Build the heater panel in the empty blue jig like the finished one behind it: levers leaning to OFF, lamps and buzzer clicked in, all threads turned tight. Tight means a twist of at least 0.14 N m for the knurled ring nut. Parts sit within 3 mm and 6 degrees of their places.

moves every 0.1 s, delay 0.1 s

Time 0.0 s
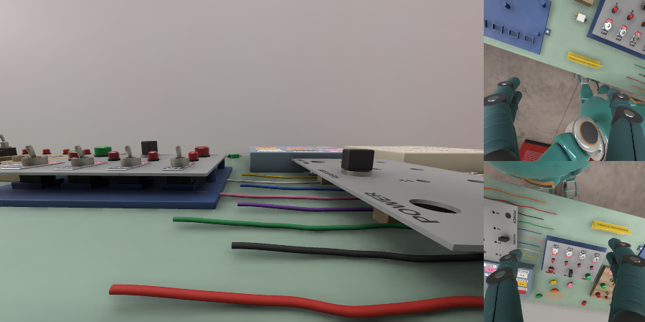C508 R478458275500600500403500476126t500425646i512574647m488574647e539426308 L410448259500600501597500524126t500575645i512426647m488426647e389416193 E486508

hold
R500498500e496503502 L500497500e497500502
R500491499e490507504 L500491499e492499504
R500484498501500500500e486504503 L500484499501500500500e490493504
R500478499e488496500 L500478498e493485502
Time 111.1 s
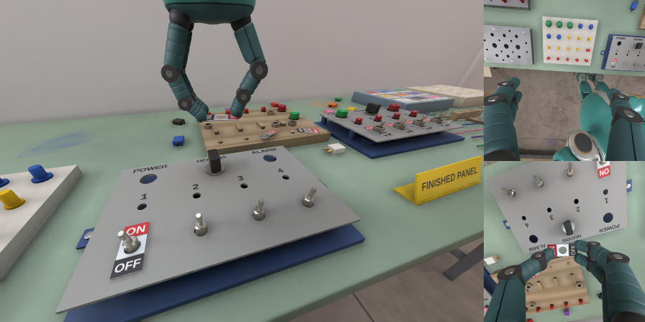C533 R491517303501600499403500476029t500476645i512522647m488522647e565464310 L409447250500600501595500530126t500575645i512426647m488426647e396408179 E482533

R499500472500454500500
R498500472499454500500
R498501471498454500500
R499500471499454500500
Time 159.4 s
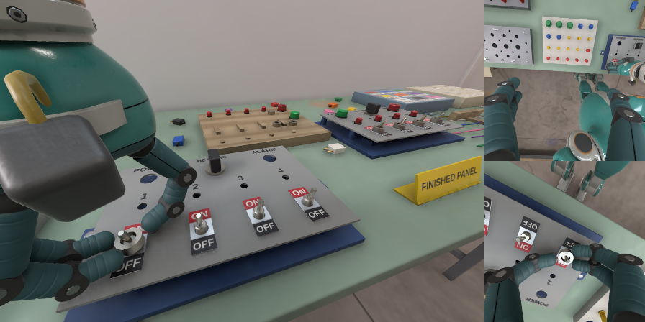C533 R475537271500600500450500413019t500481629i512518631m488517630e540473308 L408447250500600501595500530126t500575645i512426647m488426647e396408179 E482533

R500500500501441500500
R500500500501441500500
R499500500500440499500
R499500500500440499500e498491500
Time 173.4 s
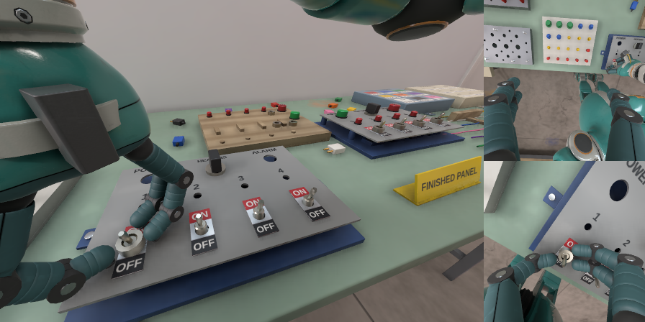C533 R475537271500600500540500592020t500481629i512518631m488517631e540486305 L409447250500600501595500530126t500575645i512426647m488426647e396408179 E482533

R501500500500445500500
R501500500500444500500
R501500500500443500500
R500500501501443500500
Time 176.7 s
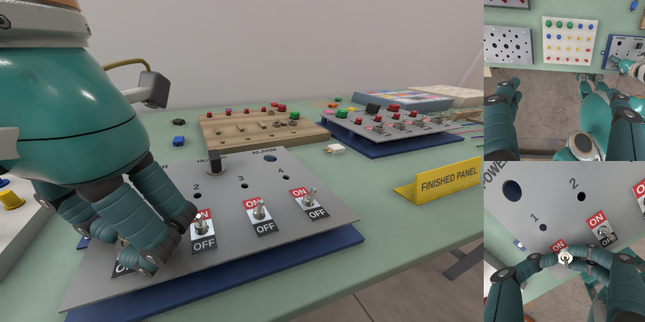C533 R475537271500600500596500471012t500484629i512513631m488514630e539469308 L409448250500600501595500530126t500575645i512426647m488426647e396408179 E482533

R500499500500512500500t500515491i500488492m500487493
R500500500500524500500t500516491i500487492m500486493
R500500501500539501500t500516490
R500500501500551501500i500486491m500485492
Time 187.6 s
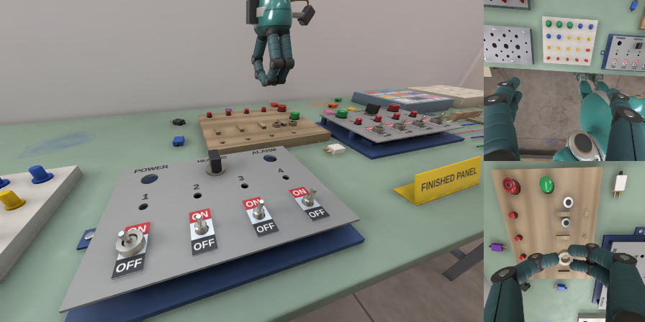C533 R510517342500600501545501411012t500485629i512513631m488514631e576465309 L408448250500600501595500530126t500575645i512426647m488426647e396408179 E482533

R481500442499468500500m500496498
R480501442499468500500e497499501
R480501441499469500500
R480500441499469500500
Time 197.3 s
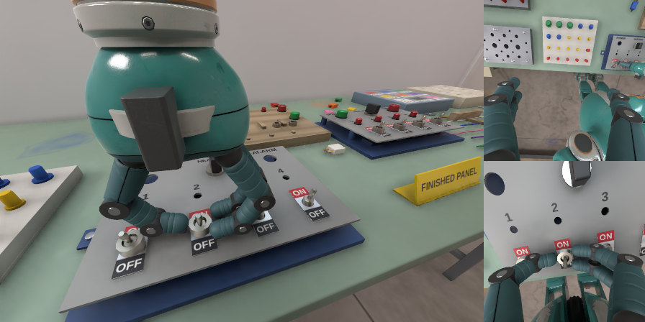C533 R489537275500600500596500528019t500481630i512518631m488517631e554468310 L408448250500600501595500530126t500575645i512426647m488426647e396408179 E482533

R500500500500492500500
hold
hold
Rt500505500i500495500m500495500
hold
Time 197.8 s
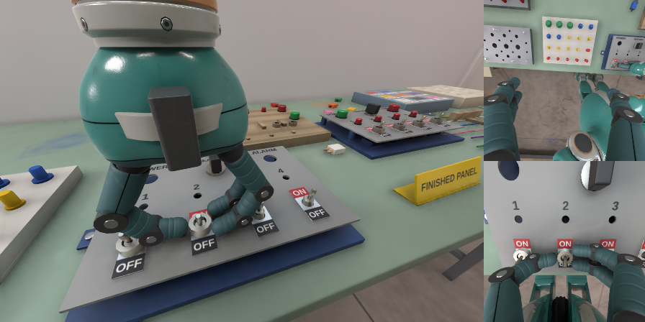C533 R489537275500600500594500535017t500482630i512517631m488517631e554468310 L409448250500600501595500530126t500575645i512426647m488426647e396408179 E482533

Rt500499500i500495500m500495500
Rt500499500i500499500m500499500
Rt500502498i500499499m500499499
Rt500505497i500498498m500498498
Rt500506497i500497498m500497498
hold
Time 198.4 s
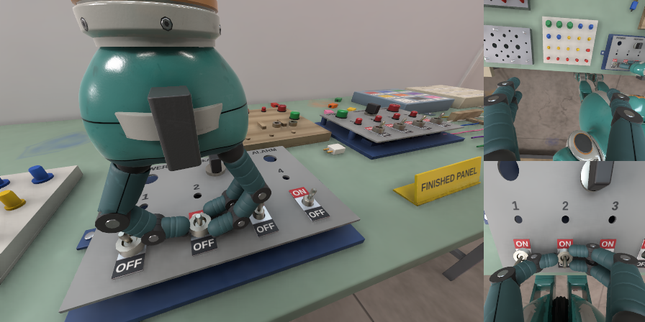C533 R489537275500600500594500535013t500484629i512514631m488514630e554468310 L408448250500600501595500530126t500575645i512426647m488426647e396408179 E482533

R500500500500505500500i500496498m500496498
R500500500500516500500
R500500500500530500500m500495498
R500500501500546501500
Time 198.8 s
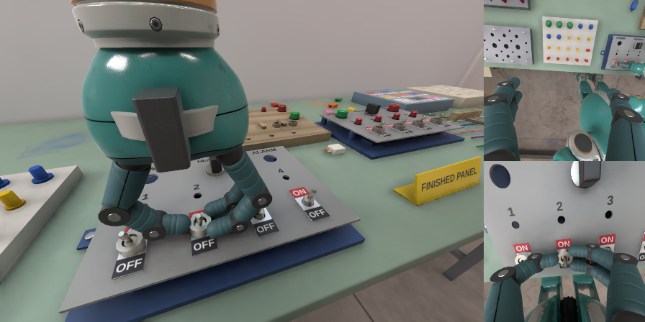C533 R489537276501600500598499518012t500484629i512513630m488514630e554468310 L409448250500600501595500530126t500575645i512426647m488426647e396408179 E482533

R500500501500556501500
R500500501500559501500e501503500
R500500501500560500500
R500500501500559500500
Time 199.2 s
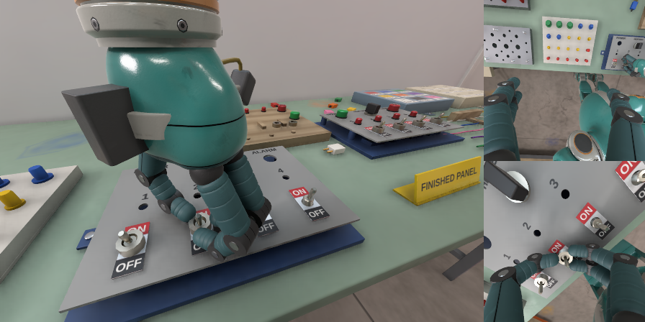C533 R489537276500600500572500431012t500484629i512513630m488514630e555471310 L409448250500600501595500530126t500575645i512426647m488426647e396408179 E482533

R500500500500559501500
R501500500500559501500
R501500501500559500500
R500500501500559500500e501504499
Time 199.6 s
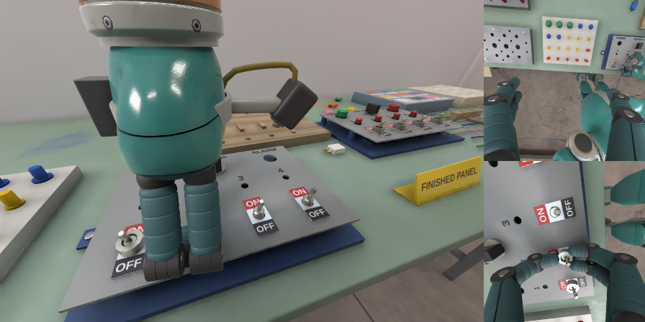C533 R490537276500600500492500400012t500484629i512513630m488514631e555474310 L408447250500600501595500530126t500575645i512426647m488426647e396408179 E482533

R500500500500559501500
R501500500500560501500
R501500500499559500500
R501500500499559500500
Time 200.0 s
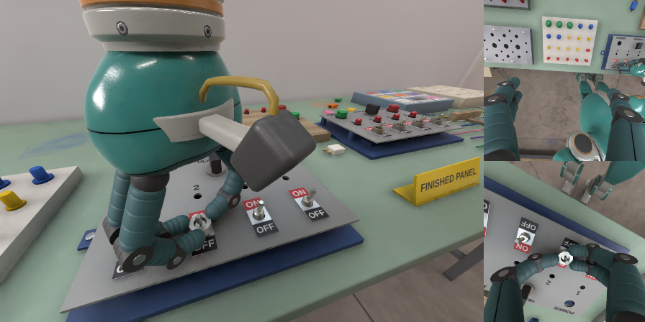C533 R490537276500600500417500444012t500485629i512513631m488514631e556477309 L408448250500600501595500530126t500575645i512426647m488426647e396408179 E482533

R501500500500559500500
R501500500500559500500e500505500
R500500500500559501500
R500500500500560501500
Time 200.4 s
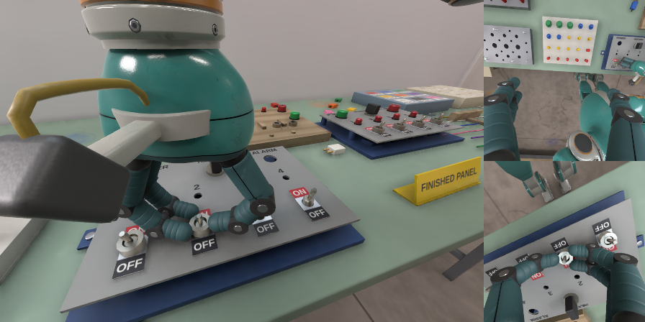C533 R490537276500600500405500530012t500485629i512513631m488514631e556480309 L408448250500600501595500530126t500575645i512426647m488426647e396408179 E482533

R501500500500560500500
R500500499500559500500
R500500499500559500500
R500500500500559500500
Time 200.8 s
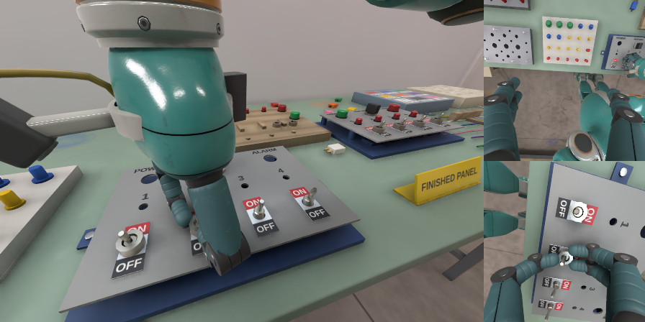C533 R490537275500600500464500593012t500485629i512513631m488514631e556485308 L408448250500600501595500530126t500575645i512426647m488426647e396408179 E482533

R500500500500559500500e500508498
R500500500500560501500
R500500500500555501500
R500500500500544500500
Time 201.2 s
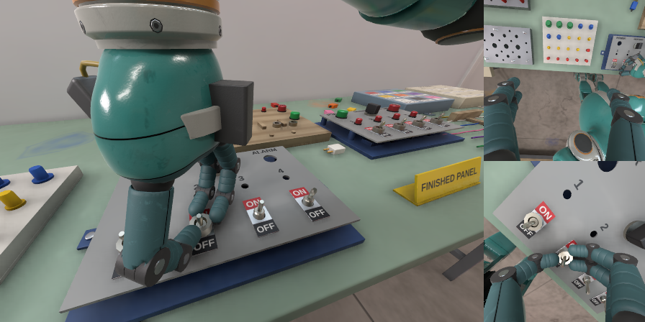C533 R490537276500600500549500587012t500485629i512513631m488513631e556489307 L409448250500600501595500530126t500575645i512426647m488426647e396408179 E482533

R500500500500529500500t500502500i500498499m500497499
R500500499500514500500t500501500i500499500m500499500
Rt500499500i500501500m500501500
Rt500497500i500503500m500503500
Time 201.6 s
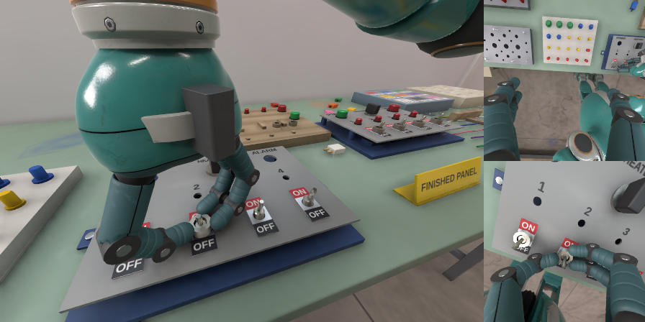C533 R489537275501600500570499571013t500484629i512514631m488514631e556491306 L409448250500600501595500530126t500575645i512426647m488426647e396408179 E482533

Ri500503500m500503500
R500500500
Ri500502500m500502500
hold
R500500500500496500500
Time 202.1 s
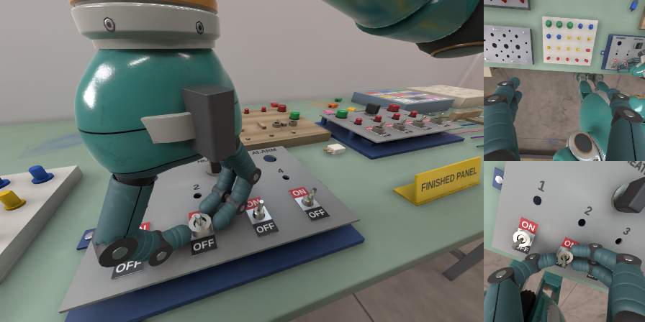C533 R490537275500600500570500572019t500481629i512517631m488517631e556491306 L409448250500600501595500530126t500575645i512426647m488426647e396408179 E482533

R500499500500483500500
R500499500500468500500
R501500500500454500500
R501500500500445500500
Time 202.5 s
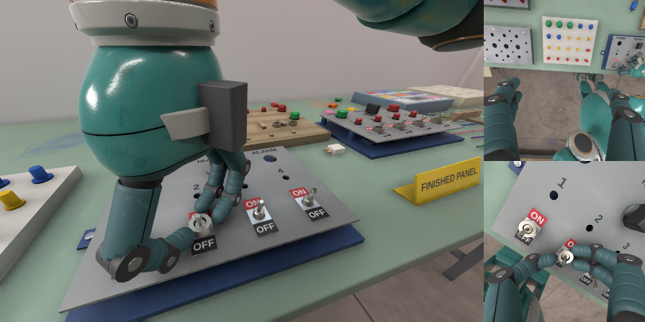C533 R490537275500600500532500595019t500481629i512517631m488517631e556489307 L409448250500600501595500530126t500575645i512426647m488426647e396408179 E482533

R501500501500441500500
R501500501500441499500
R500500500500441500500
R500500500500440500500
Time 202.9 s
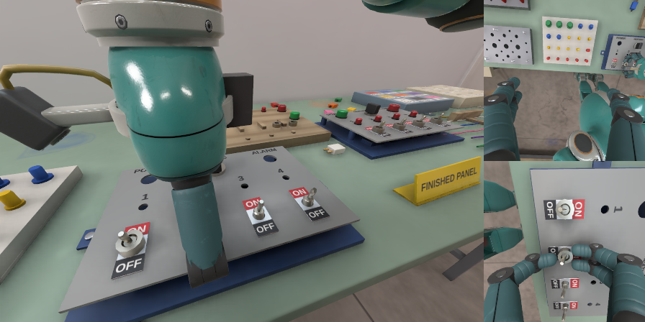C533 R490537275500600500446500584019t500481629i512517631m488517631e556484308 L408448250500600501595500530126t500575645i512426647m488426647e396408179 E482533

R501500501500441500500e500487503
R501500501500441499500
R500500500500441499500
R499499501500441500500
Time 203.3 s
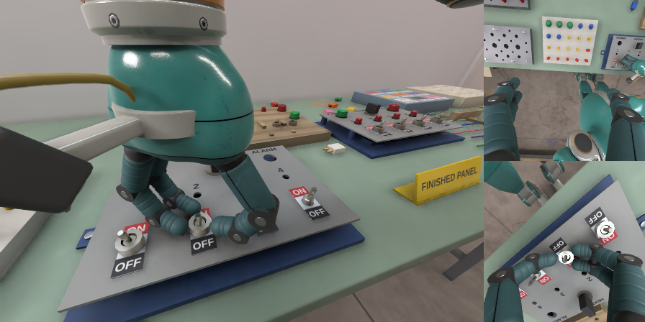C533 R490537276500600500401500510019t500481629i512517631m488517631e556479309 L408447250500600501595500530126t500575645i512426647m488426647e396408179 E482533

R500500501500441500500
R500500501500440500500
R499500501500441500500
R499500501500441499500
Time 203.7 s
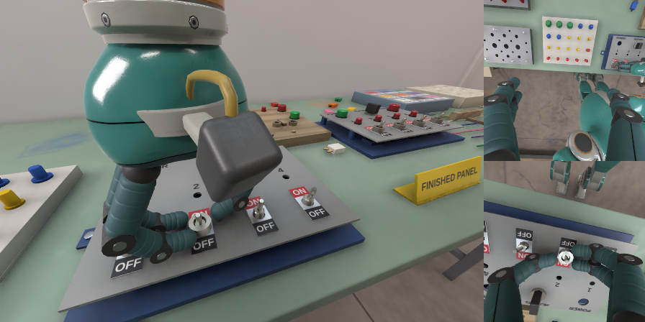C533 R490537276500600500429500429019t500481629i512517631m488517631e556476310 L409447250500600501595500530126t500575645i512426647m488426647e396408179 E482533

R499500500501440499500
R499500500500440500500
R500500500500441500500
R500500500500441500500
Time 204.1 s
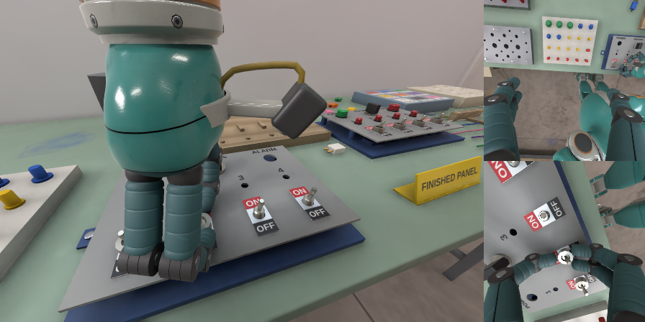C533 R490537276500600500512500401019t500481629i512517631m488517631e556473310 L409447250500600501595500530126t500575645i512426647m488426647e396408179 E482533

R499500499500440500500
R499500500501441499500
R500500500501441499500
R500500499500441500500
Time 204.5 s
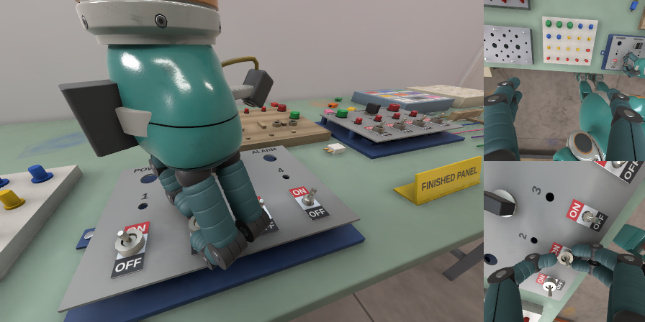C533 R489537276500600500585500447019t500481629i512517631m488517631e555470310 L408447250500600501595500530126t500575645i512426647m488426647e396408179 E482533

R500500499500440500500
R500500499500445499500e498491500
R500500499500456499500
R500500500500470500500
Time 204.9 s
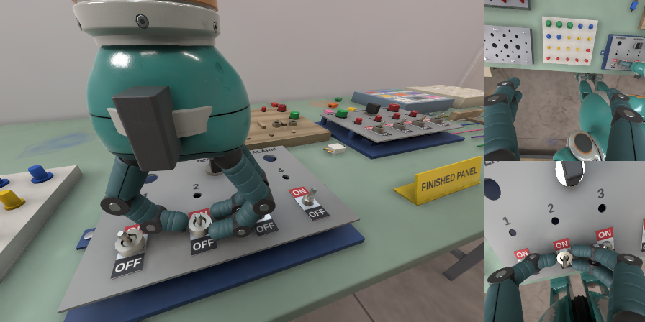C533 R489537276500600500597500524019t500481629i512517631m488517631e554467310 L408447250500600501595500530126t500575645i512426647m488426647e396408179 E482533

R500501500500485500500
hold
hold
Rt500503500i500497500m500497500
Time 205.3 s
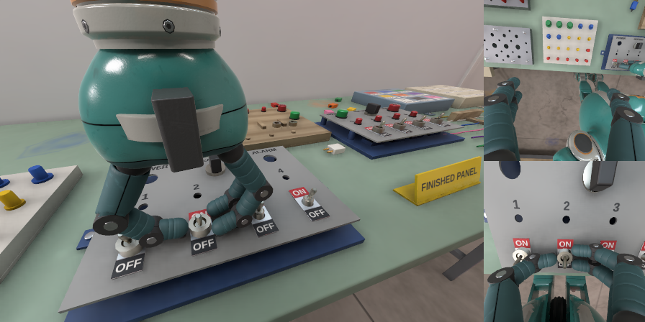C533 R489537276500600500593500537019t500481629i512517631m488517631e554467310 L409448250500600501595500530126t500575645i512426647m488426647e396408179 E482533

Rt500506500i500495500m500495500
Ri500495500m500495500
Rt500499500i500495500m500495500
Rt500500499i500499499m500499499
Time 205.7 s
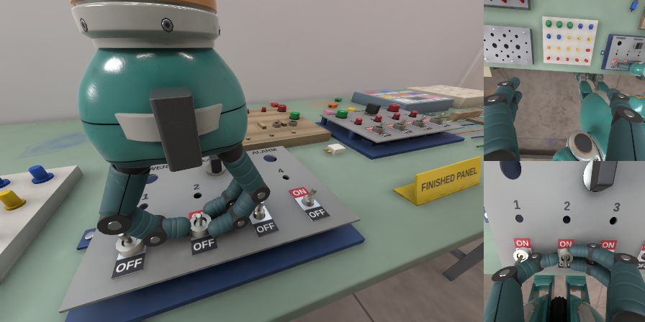C533 R489537276500600500593500537013t500484630i512514632m488514631e554467310 L409448250500600501595500530126t500575645i512426647m488426647e396408179 E482533

Rt500503498i500498498m500498498
R500500500500501500500t500506496i500497497m500497497
R500500500500511500500t500506497m500497498
R500500500500524501500i500496498m500496498
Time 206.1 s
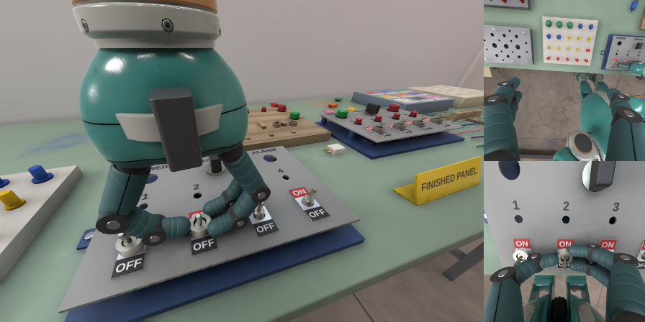C533 R489537276500600500594500534013t500484629i512514631m488513631e554467310 L408448250500600501595500530126t500575645i512426647m488426647e396408179 E482533

R500500501500539501500
R500500501499552500500
R500500501499558500500
R501500501500559500500
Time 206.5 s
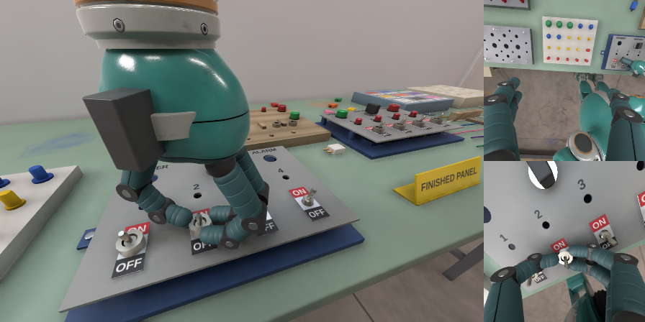C533 R489537276500600499592500460012t500484629i512514631m488514631e555470310 L408448250500600501595500530126t500575645i512426647m488426647e396408179 E482533

R501500501500559500500e501503500
R501500501500559501500
R501500500500559501500
R501500500500560500500
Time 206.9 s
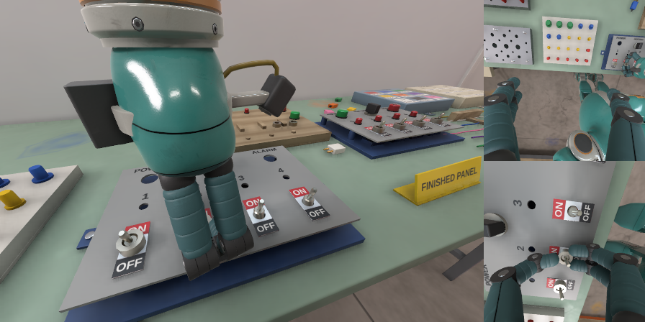C533 R490537276500600500526500403012t500484629i512514631m488514631e556472310 L409447250500600501595500530126t500575645i512426647m488426647e396408179 E482533

R501500500500559500500
R501500500500559500500
R501500500500560501500
R501500500500559501500e502504499
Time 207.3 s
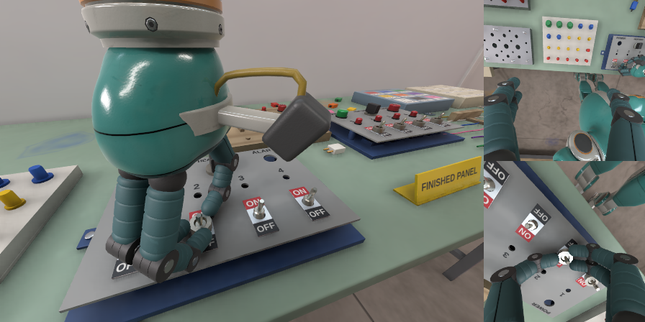C533 R490537276500600500450500413012t500484629i512514631m488514631e556475310 L409447250500600501595500530126t500575645i512426647m488426647e396408179 E482533

R501500500499559500500
R501500499499559500500
R500500499500560500500
R500500499500560500500
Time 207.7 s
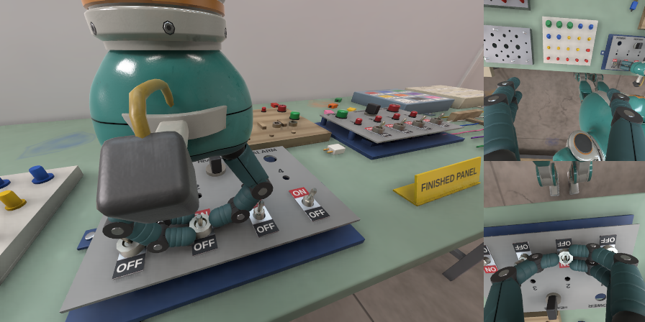C533 R490537276500600500400500496012t500485629i512514631m488514631e556479309 L409448251500600501595500530126t500575645i512426647m488426647e396408179 E482533

R500499499500560501500
R500499499500559501500
R500500499500558500500t500504498m500494497
R500500500500559500500e499507499
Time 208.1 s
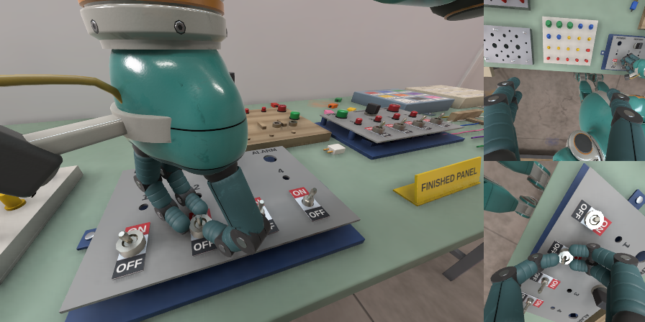C533 R490537275500600500434500576012t500485629i512514631m488514631e556484308 L409448250500600501595500530126t500575645i512426647m488426647e396408179 E482533

R500499500500560500500
R500499500500560501500
R500500500500559501500
R499500500500559500500
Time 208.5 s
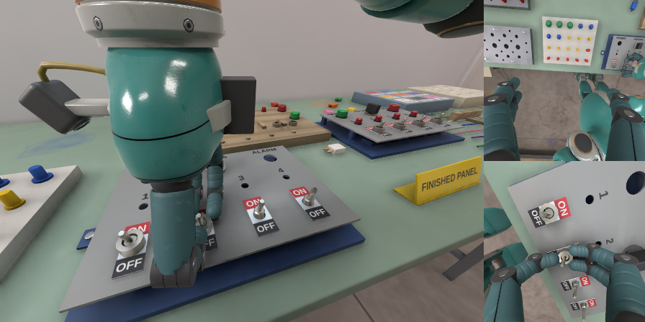C533 R490537275500600500519500598012t500485629i512514631m488513631e556488307 L409447250500600501595500530126t500575645i512426647m488426647e396408179 E482533

R499500500500550500500
R500499500500538500500t500504499m500496498e500504499
R500499500500522500500t500502499i500498499m500498499
Rt500499500i500501500m500501500
